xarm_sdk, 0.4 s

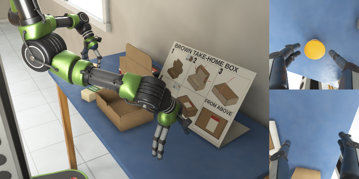R 502 -440 919, 12 -4 -99, -88 -47 -9, 126, tips 0 -75 146, 12 74 147, -12 74 147. L 344 360 885, -1 2 -100, 59 -81 -2, 77, tips 0 49 145, 12 -45 147, -12 -45 146. Base. Camera 195 -1121 1528, 22 84 -49, 97 -26 -1
right.set_servo_cartesian([501.5, -439.7, 918.8, -175.1, -4.9, -62.5])
right.set_gripper_position(850)
right.move_thumb(0.0, -74.9, 145.6)
right.move_index(11.5, 73.6, 146.7)
right.move_middle(-11.5, 73.6, 146.7)
left.set_servo_cartesian([344.1, 359.8, 884.7, -178.7, 0.0, 36.2])
left.set_gripper_position(521)
left.move_thumb(0.0, 49.4, 145.3)
left.move_index(11.5, -45.2, 147.0)
left.move_middle(-11.5, -44.7, 146.5)
base.move(0.0, 0.0, 0.0)

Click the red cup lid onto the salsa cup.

right.set_servo_cartesian([502.0, -439.6, 918.6, -175.0, -5.0, -62.5])
left.set_servo_cartesian([405.4, 397.2, 907.2, -178.8, -0.1, 52.8])
left.set_gripper_position(529)
left.move_thumb(0.0, 48.9, 145.8)
left.move_index(11.5, -47.6, 146.8)
left.move_middle(-11.5, -46.4, 146.4)
base.move(0.1, 0.0, 0.0)
